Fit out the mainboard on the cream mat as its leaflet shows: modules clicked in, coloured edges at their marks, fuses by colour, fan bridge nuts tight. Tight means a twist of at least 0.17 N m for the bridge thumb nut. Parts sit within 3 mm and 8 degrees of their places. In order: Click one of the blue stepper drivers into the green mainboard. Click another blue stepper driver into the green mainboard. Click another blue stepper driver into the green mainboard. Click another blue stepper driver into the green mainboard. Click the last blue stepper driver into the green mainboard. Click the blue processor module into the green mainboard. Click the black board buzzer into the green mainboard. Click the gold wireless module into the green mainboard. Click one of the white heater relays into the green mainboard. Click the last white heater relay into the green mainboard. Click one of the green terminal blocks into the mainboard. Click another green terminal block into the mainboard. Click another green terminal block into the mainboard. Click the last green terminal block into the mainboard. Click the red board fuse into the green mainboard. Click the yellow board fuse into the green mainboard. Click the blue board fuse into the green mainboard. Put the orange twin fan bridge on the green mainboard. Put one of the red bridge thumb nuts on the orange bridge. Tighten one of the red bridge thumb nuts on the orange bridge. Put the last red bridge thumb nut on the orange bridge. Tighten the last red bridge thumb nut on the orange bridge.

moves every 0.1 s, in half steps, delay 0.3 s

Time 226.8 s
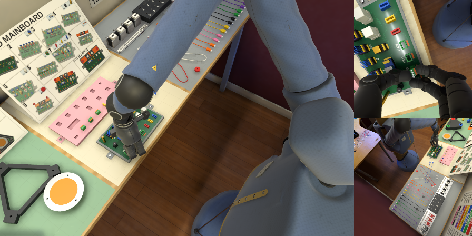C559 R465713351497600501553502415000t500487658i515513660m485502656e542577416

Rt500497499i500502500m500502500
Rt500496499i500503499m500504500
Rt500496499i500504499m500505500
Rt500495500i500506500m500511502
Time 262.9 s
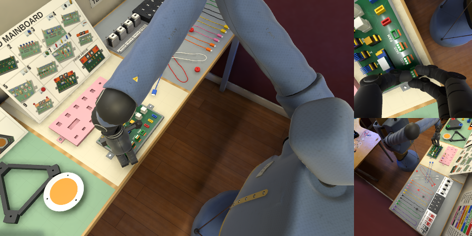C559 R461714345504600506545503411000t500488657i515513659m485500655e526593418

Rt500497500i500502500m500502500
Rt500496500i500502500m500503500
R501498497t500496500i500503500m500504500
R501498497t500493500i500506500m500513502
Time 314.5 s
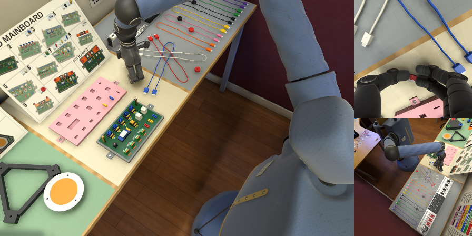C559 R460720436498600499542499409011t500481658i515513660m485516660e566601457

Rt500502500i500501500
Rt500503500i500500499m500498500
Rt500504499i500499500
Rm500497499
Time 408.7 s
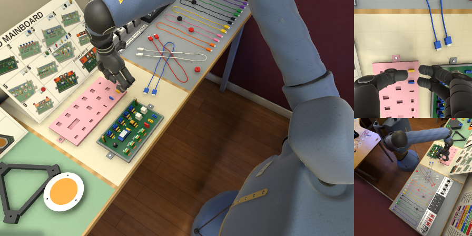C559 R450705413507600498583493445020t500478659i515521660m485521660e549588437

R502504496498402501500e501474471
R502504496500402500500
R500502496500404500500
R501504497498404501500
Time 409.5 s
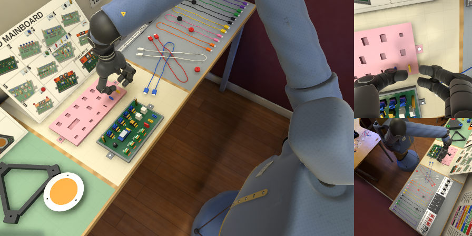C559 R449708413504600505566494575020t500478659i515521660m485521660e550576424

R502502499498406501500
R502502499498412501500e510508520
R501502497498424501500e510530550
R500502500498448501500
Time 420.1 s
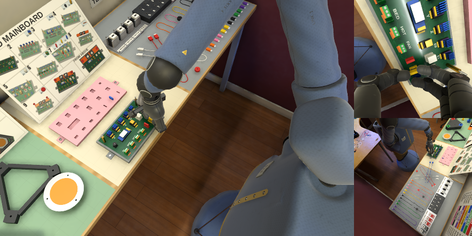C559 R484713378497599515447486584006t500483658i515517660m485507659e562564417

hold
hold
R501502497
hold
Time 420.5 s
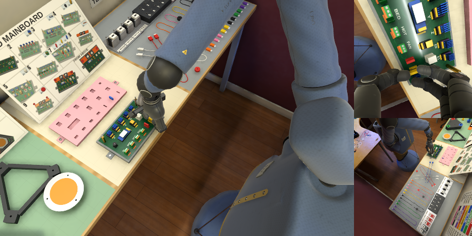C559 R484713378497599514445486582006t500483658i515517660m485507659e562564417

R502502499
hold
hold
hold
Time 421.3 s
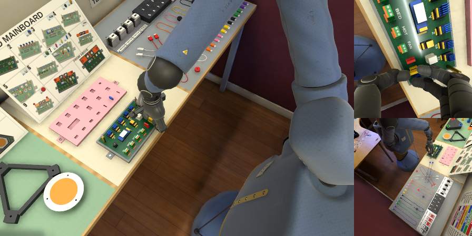C559 R484713378497599514444486582006t500483658i515517660m485507659e562564418

R502504499
hold
hold
R500502500503502498500
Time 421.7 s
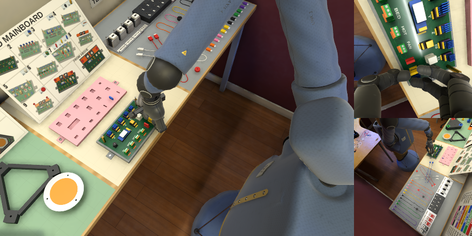C559 R484713378497599515445486582004t500484658i515517659m485505658e562565417

R500502500505504497500
R501502497507506496500
R501500497508506497500
Re488496481
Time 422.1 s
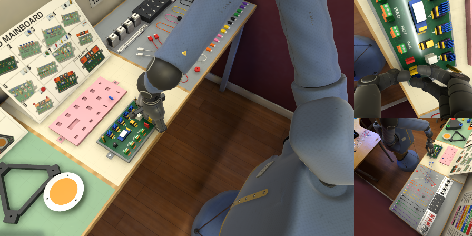C559 R484713378497599515445486582004t500484658i515517659m485504657e561564417

hold
hold
hold
R502502499502502499500
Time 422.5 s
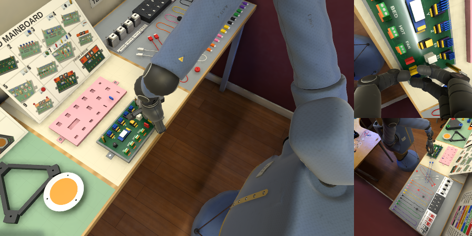C559 R484713378500598520448483584004t500484658i515517659m485504657e559563412

R502502499503504498500
R499500498503506498500
R499500498503506498500
hold
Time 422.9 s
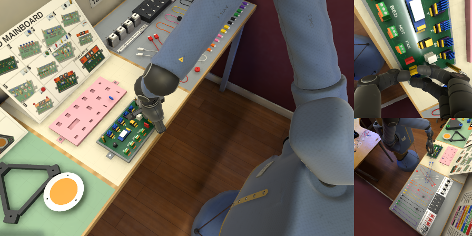C559 R484713378500598520448483584004t500484658i515517659m485504657e558563412

R502502499
hold
hold
hold
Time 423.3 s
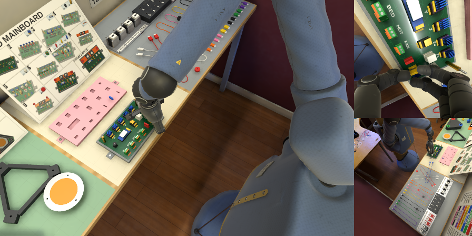C559 R484713378502598522451482585004t500484658i515517659m485504657e557563410

R499500498t500503500m500501501
Ri500494498
Rt500502501m500502501
R497502499t500502500
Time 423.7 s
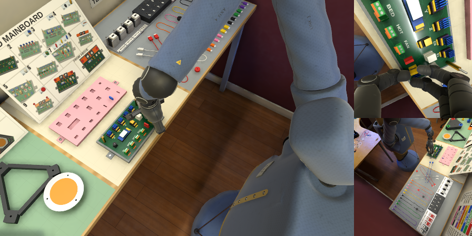C559 R484713378502598522451482585004t500484658i515517659m485504657e557563410

hold
Ri500495498
hold
hold
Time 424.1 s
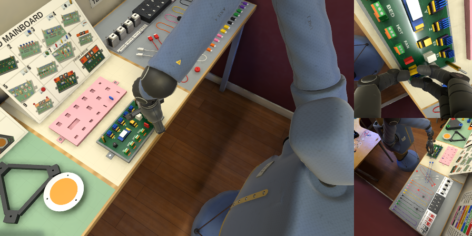C559 R484713378502598522451482585005t500483659i515517659m485506658e557563410

R502500499
R500498500t500502500i500496499
R499498498t500501500i500499500
R499498498t500499500i500501500m500501500
Rt500498500i500502500m500502500
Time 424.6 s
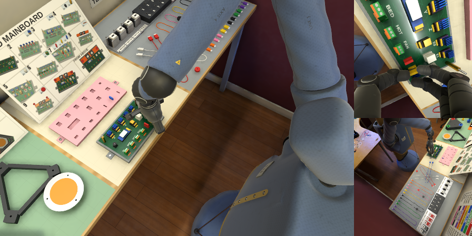C559 R484713378502598522451482585006t500483659i515517659m485506659e557563410

Rt500496500i500503499m500504500
Rt500496499i500504499m500505500
Rt500497500i500504500m500511501
Rt500499500
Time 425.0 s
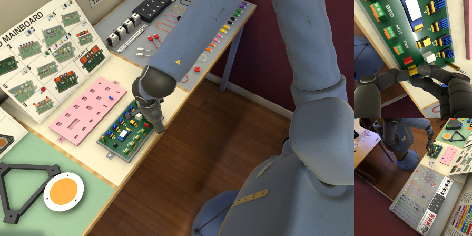C559 R484713379502598522451482585008t500482659i515519660m485507659e557563410

Ri500500501m500507501
hold
hold
hold
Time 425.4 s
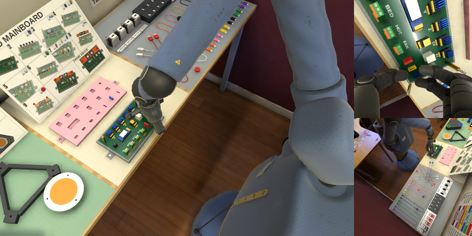C559 R484713379502598522451482585019t500478659i515522659m485517659e557563410

hold
hold
hold
hold
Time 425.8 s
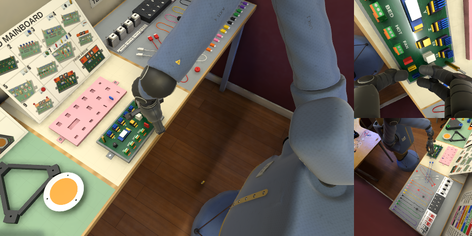C559 R484713379502598522451482585020t500478659i515522660m485519660e557563410

hold
hold
hold
R501488497t500499500i500501500m500502500
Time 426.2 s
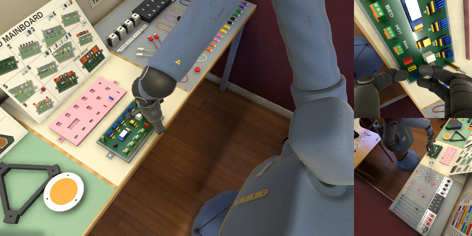C559 R484713379502598522451482585020t500478659i515522660m485519660e557563410

R501476497
R505456497i500499500m500501500
R511440495e540472489
R518434491e544476499
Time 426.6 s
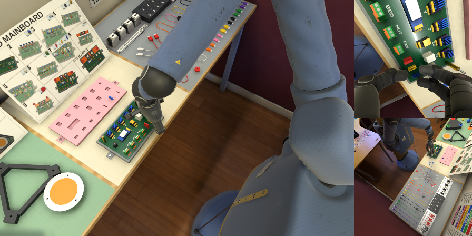C559 R484712379502598522451482585020t500478659i515522660m485520660e557562410

R523438488e534498524
R520458490e522506528
R513476494e512502511
R506488494
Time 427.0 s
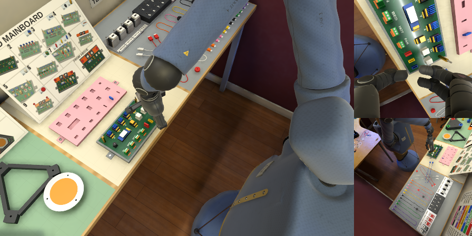C559 R486701378502598522451482585021t500477659i515521660m485521660e565557409

hold
hold
hold
hold
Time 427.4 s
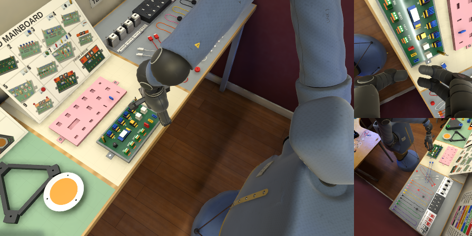C559 R489695377502598521451482585021t500477659i515521660m485521660e570557412

hold
B500507500
B500518500
B500530500
B500542500
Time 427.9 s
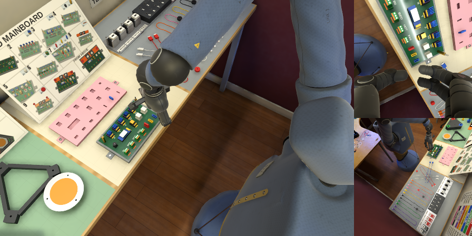C559 R489695377502598522451482585021t500477659i515521660m485521660e569557412

B500552500
B500559500
B500563500
B500566500
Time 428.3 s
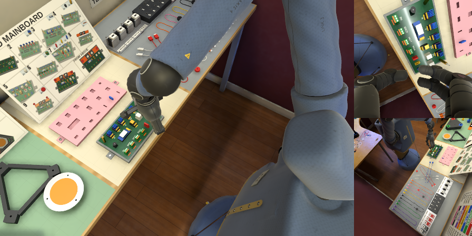C559 R482695367502598521451482585021t500477659i515521660m485521660e562557402

B500565500
B500562500
B500555500
B500547500
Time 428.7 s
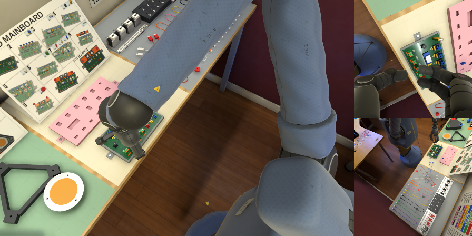C559 R467695345502598522451482585021t500477659i515521660m485521660e548557381

B500536501
B500524501
B500511500
hold
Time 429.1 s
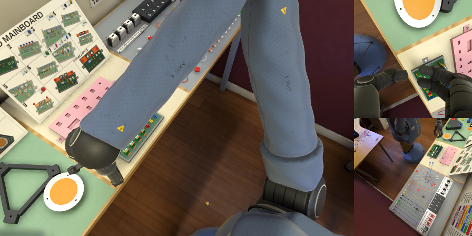C559 R454695326502598522451482585021t500477659i515521660m485521660e535557361

hold
hold
hold
R504496500498508501500
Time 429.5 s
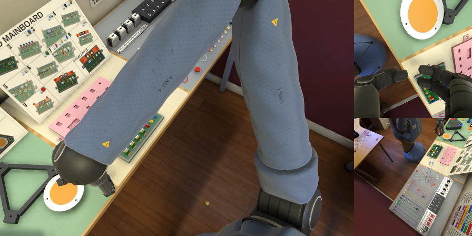C559 R450695321502598522451482585021t500477659i515521660m485521660e531557356

R513494506495520503500
R525492517492536505500
R534488524490552506500
R545486531489572505500e557524568
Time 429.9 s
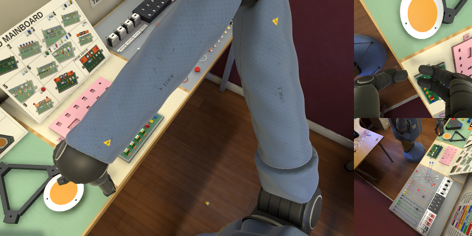C559 R450695321502598521453482586021t500477659i515521660m485521660e531558357

R553486535488584503500e567530574
R555486539489590502500e570534574
R554486537490592499500e569536573
R554488534491594496500e565538566
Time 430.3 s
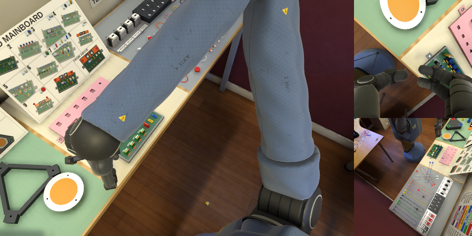C559 R458693326504599513489488599021t500477659i515521660m485521660e541561369

R554490534493594493500e564540561
R553494533494592490500e565544559
R553496533494592490500e568548556
R553498533492592486500e572552559
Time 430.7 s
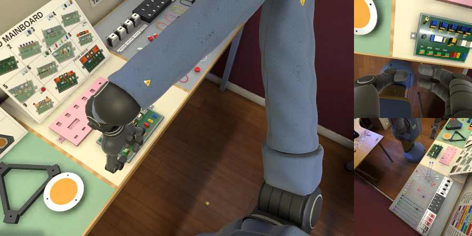C559 R469691334509600500553495585021t500477659i515521660m485521660e557569384

R552500531490590485500e575560559
R551504532488590481500e576570561
R550508530486590481500e583580561
R550512530482588478500e591590559
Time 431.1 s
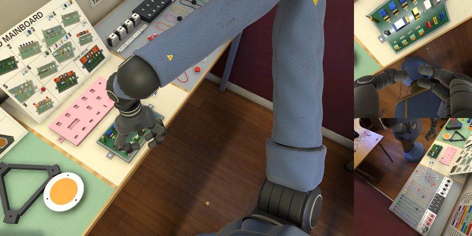C559 R481690341512598487594493532021t500477659i515521660m485521660e572579396

R551518529480586475500e597602557
R550524530477582474500e600612551
R547528527474578474500e602616542
R546534525474574474500e600618532
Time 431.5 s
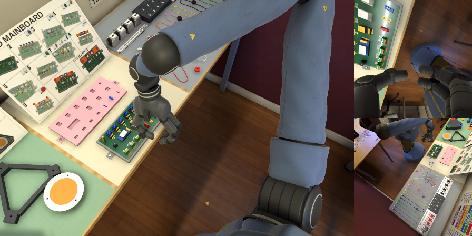C559 R492692348511594468593479469021t500477659i515521660m485521660e590595409

R546540525473568472500e603614521
R544544525473564472500e599616511
R543548523475562471500e595620504
R542552521475560471500
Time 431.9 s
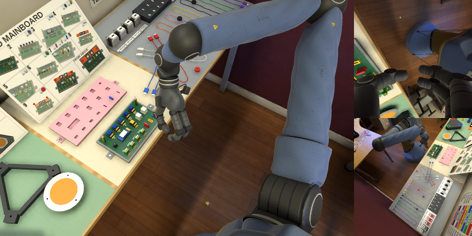C559 R502698354503585447556454431021t500477659i515521660m485521660e612619417

R543560520475558468500
R546568521475558468500
R545576519477558467500
R547586518479556463500
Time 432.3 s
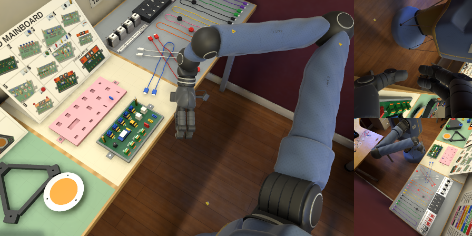C559 R511709359491573432509433427021t500477659i515521660m485521660e633645419

R544596517484552463500
R540600515491548463500e557594460
R538602512497542464500e547576461
R534602509502536466500e533554470
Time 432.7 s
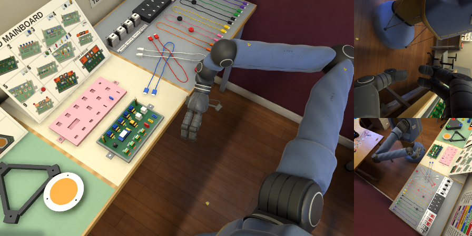C559 R521725364478564426463424446021t500477659i515521660m485521660e652673412

R531602509505530466500e518526484
R529602508509526469500e509510492
R528604506514522470500e502498499
R525604506516518473500e489480512
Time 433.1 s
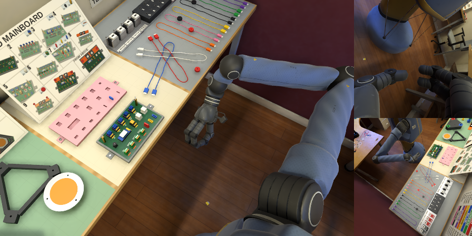C559 R529748367472566431430436467021t500477659i515521660m485521660e662689404

R521602503516514473500e477468519
R520596502517512475500e466454528
R518590498518510479500e457448534
R516590495519510481500
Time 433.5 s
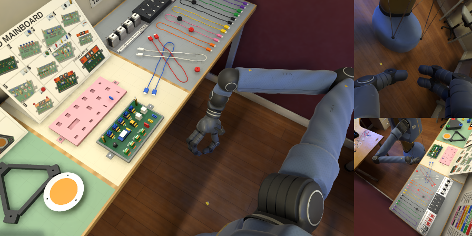C559 R535771369477576440414456477021t500477659i515521660m485521660e662688405

R513590494517510482500
R514592492518508484500
R514592489517508485500
R512592485517512485500
